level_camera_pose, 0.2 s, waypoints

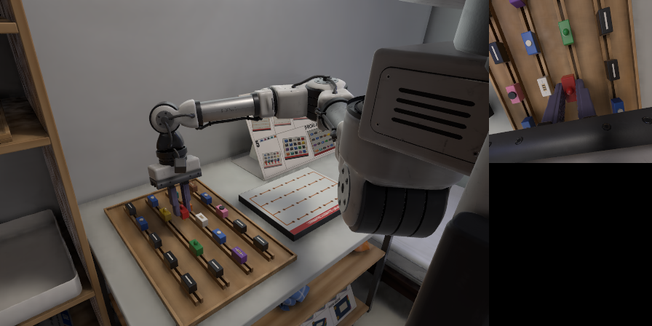R -145 435 611, 11 98 -16, -80 0 -60, 17. Base. Camera 522, 1 45 89, 100 -2 0
R464609403511598484420500440017 B500500500

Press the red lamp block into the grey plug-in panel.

R472604409509598483413500450000
